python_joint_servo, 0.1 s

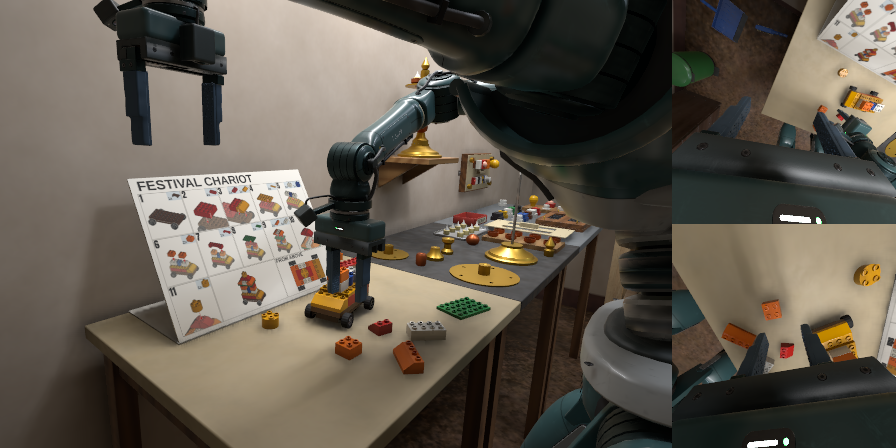R joints 94 -3 -114 91 -87 66 3, 362 84 101, 0 1 -100, 100 0 0, 46. L joints 106 65 -85 104 -79 107 52, 423 332 344, 1 0 -100, 19 -98 0, 88. Torso joints 424. Base. Camera -24 586 346, 62 -76 -21, -77 -64 3
right.servo_j([1.632, -0.057, -1.983, 1.596, -1.510, 1.148, 0.059])
right.gripper.move(0.046)
left.servo_j([1.846, 1.140, -1.483, 1.812, -1.379, 1.864, 0.899])
left.gripper.move(0.088)
torso.move(0.424)
base.move(0.000, 0.000, 0.000)

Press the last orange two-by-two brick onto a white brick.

right.servo_j([1.582, -0.127, -2.010, 1.563, -1.543, 1.126, 0.145])
left.servo_j([1.846, 1.138, -1.483, 1.812, -1.379, 1.863, 0.900])
